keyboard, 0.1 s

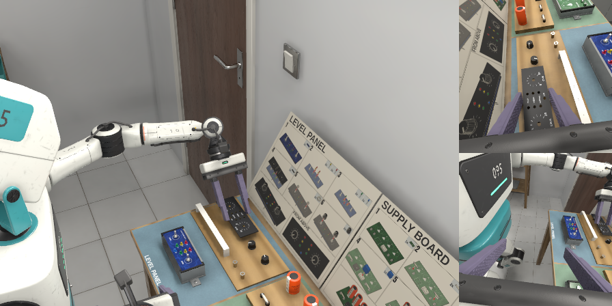R -226 877 705, -30 61 73, 93 0 38, 128. L -2 1019 1134, 26 79 -56, -91 0 -42, 58. Camera 1056, -1 58 82, 100 2 0

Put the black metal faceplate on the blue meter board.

L> r1 x10
